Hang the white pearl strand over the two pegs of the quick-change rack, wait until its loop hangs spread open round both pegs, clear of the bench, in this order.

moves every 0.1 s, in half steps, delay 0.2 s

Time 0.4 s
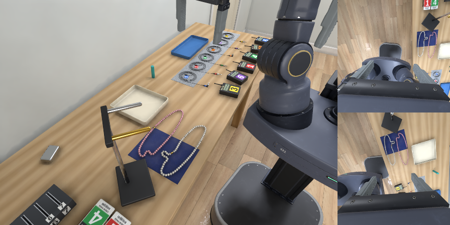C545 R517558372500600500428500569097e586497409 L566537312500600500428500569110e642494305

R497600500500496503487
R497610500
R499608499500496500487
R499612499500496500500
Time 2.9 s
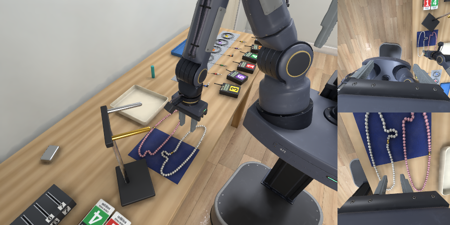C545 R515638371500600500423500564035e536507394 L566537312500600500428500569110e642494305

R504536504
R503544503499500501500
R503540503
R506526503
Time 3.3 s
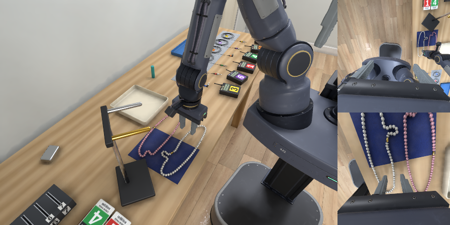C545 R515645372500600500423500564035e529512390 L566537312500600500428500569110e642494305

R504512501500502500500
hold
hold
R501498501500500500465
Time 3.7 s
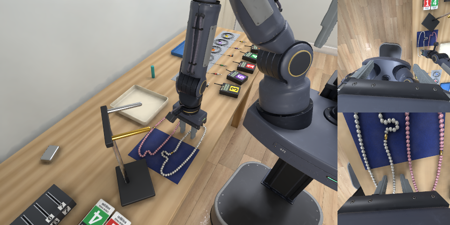C545 R515649372500600500423500564035e525514387 L566537312500600500428500569110e642494305

hold
hold
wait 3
R503498500
hold
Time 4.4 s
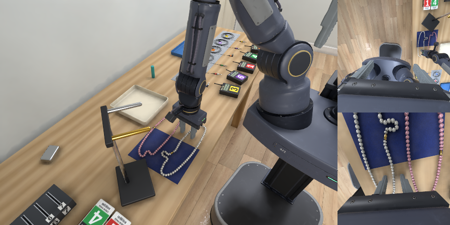C545 R515649372500600500423500564035e525514388 L566537312500600500428500569110e642494305

hold
hold
hold
hold
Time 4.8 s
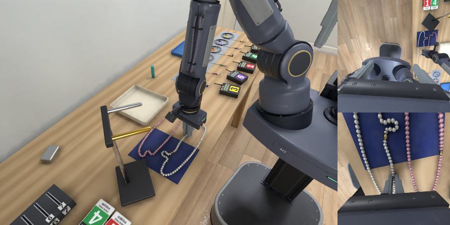C545 R515649372500600500423500564007e525514388 L566537312500600500428500569110e642494305

R501492499
R501486499
R503474497499502501500
R501462496499504501500
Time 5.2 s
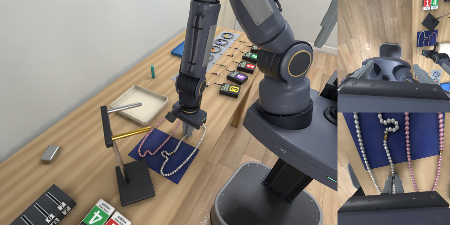C545 R515649372500600500423500564006e526514388 L566537312500600500428500569110e642494305

R501448496500508500500
R501436493500512500500
R501422490500516500500
R500410489500518500500
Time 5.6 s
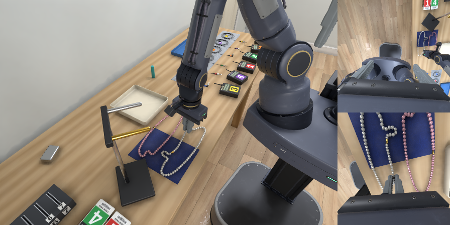C545 R515641371500600499426500567006e533509393 L566537312500600500428500569110e642494305

R500398489500522500500
R500394489499524499500
R498392487499526499500
R500386486500528500500
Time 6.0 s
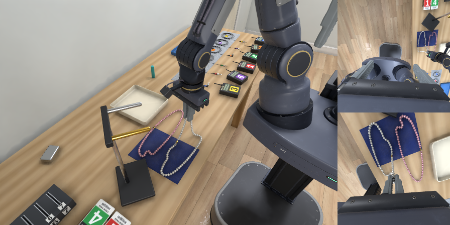C545 R514619369499600500437500578006e556499401 L566537312500600500428500569110e642494305

R501386487501530499500
R498388487501530499500
R493394487500528500500
R487402485500528500500
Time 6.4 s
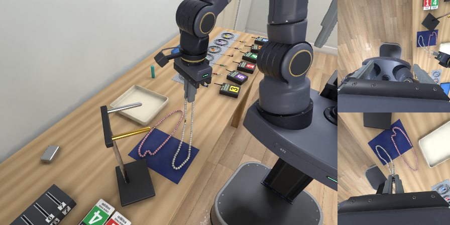C545 R514595366500600500455500589006e571497406 L566537312500600500428500569110e642494305

R478418482499528499500
R467430479500530500500
R454448475500530500500
R444464471500528500500
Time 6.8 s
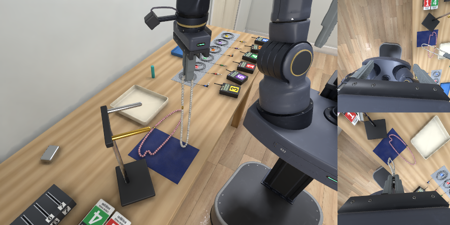C545 R511577363500600499472501596006e573497407 L566537312500600500428500569110e642494305

R437482470500526500500
R436492469500524500500
R439502471500520500500
R442506474500518503500
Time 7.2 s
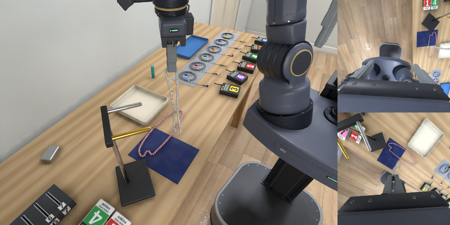C545 R499569358500600500493500600006e562498403 L566537312500600500428500569110e642494305

R452508481500514503500
R464506485499510501500
R477504489499508501500e473510493
R487500493
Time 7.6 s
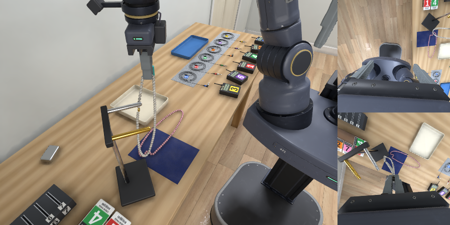C545 R485571352500600500508500600006e548501396 L566537312500600500428500569110e642494305

R496500499500502500500
hold
hold
hold
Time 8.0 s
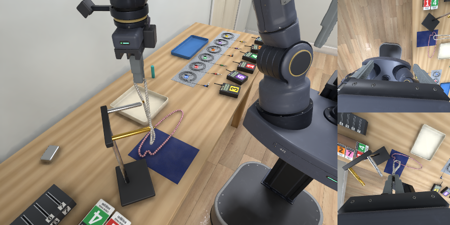C545 R482571351500600499511501599006e546502396 L566537312500600500428500569110e642494305

hold
hold
R504496499
hold
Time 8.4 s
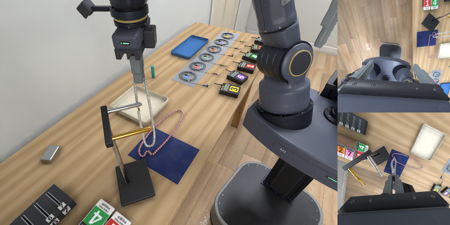C545 R482571351500600499511501599006e546502396 L566537312500600500428500569110e642494305

hold
hold
hold
hold
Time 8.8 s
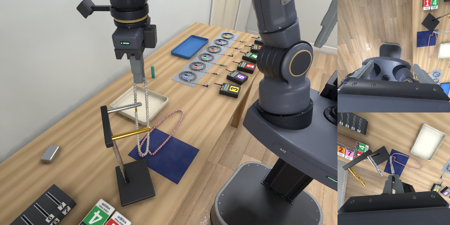C545 R482571350500600499511501599006e546502396 L566537312500600500428500569110e642494305

hold
hold
hold
hold
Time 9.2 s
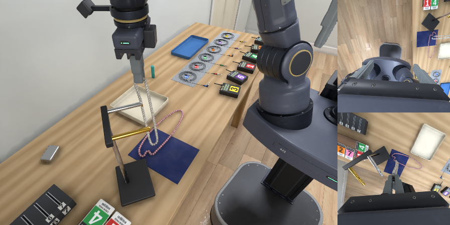C545 R482571350500600499511501599006e546502396 L566537312500600500428500569110e642494305

hold
hold
hold
hold
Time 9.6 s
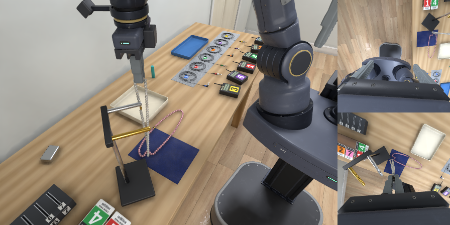C545 R482571350500600499511501599006e546502396 L566537312500600500428500569110e642494305

hold
hold
hold
hold
